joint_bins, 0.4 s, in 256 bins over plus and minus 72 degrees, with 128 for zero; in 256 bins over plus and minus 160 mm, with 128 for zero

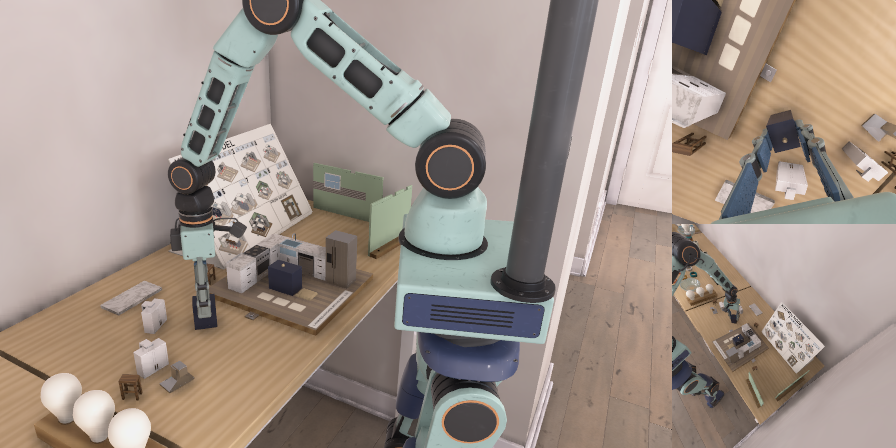R joints 5 46 -2 108 4 26 -34, 498 -53 55, 1 1 -100, -39 92 0, 39. Torso joints 454. Base. Camera 92 839 662, 13 -90 -41, -99 -15 1

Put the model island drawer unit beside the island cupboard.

128 126 128 129 128 130 128 62 128 128 128 128
